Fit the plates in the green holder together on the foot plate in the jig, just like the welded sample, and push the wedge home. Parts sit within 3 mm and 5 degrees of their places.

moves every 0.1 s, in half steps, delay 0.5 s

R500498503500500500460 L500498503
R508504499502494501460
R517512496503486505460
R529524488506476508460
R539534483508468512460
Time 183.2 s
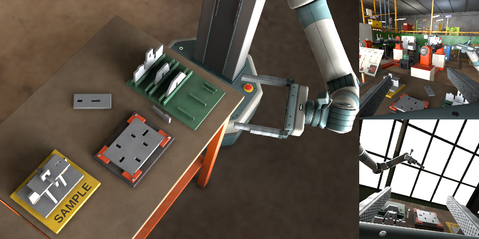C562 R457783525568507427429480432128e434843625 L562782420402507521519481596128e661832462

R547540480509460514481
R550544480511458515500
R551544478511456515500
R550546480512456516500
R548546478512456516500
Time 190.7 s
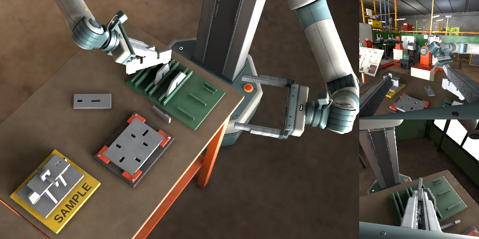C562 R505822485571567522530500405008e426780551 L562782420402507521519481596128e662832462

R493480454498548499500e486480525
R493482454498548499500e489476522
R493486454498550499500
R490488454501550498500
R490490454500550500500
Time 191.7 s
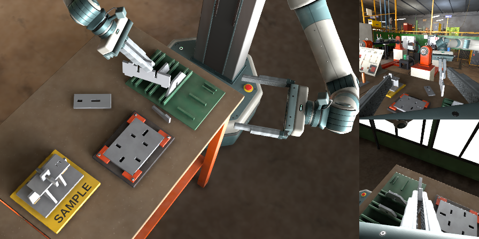C562 R503815464568567470460500408008e420770562 L562782420402507521519481596128e662832462

R487502457500550500500e530418475
R489506458500548500500
R486508461500548500500
R486510461500548500500
R486514461500550500500
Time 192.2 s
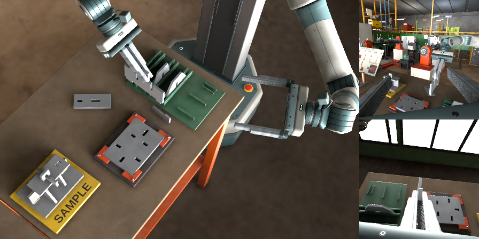C562 R501815454554567448431500428008e422759562 L562782420402507521519481596128e662832462

R485516460497550500500
R486518458497550500500
R485520460497550500500
R485524460497550500500e533548438
R483528461497552500500e541540435
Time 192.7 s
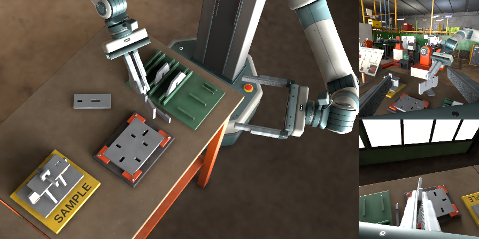C562 R499817446535567435412500453008e427749557 L562782420402507521519481596128e662832462

R485530463497552500500
R485532463500550500500
R483532464500550500500
R485534466499550502500
R485536468497550500500e568538432
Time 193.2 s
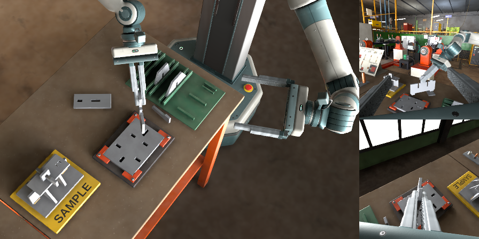C562 R496823436507567426400500490008e433759544 L562782420402507521519481596128e662831462

R485534468499550502500
R485534468499550502500
R487532473499546502500
R490526478499538502500
R491516486499530502500
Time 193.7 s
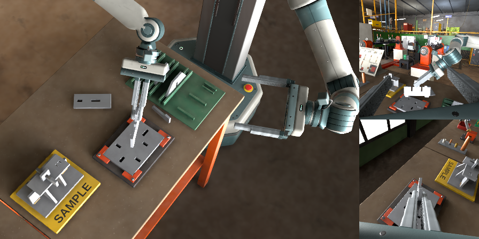C562 R493830429483567428403500522008e442764533 L562782420402507521519481596128e662832462

R494508495
R497500500
hold
hold
hold
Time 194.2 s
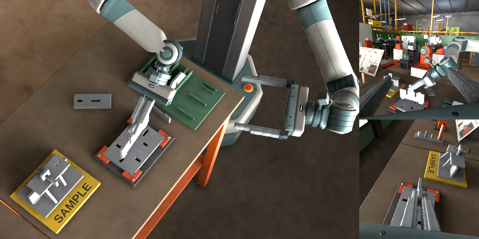C562 R490838421460567437415500553008e456772520 L562782420402507521519481596128e662831462

R500500503
R502506504498500499500
R502512504
R502512504
R500510503
R500506503
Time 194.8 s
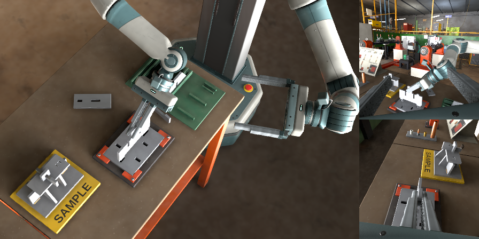C562 R489840420455566440420499560008e460774518 L562782420402507521519481596128e662832462

R499502504
R498500506
R496500507
R495502509
hold
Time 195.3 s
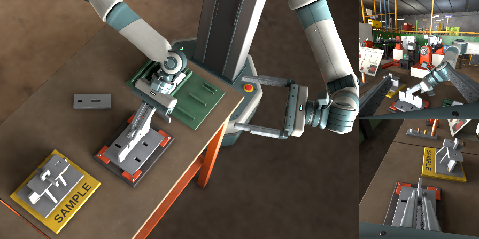C562 R490843420456566440420500560008e460776518 L562782420402507521519481596128e662832462

R498506506
R500510503
R502514501
R502516501
hold
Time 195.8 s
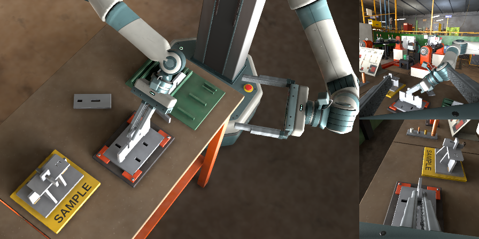C562 R489843421456566439419501559008e459776518 L562782420402507521519481596128e662832462

hold
R499508502
R499500502e505494494
R499494502
R499488502
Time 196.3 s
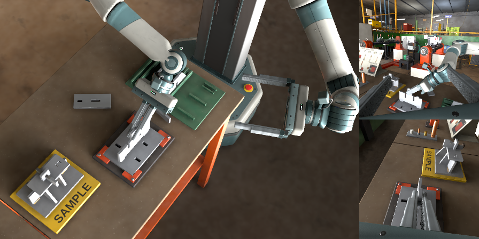C562 R490843421455565439420500559008e460777518 L562782420402507521519481596128e661832462

hold
hold
hold
hold
hold
hold
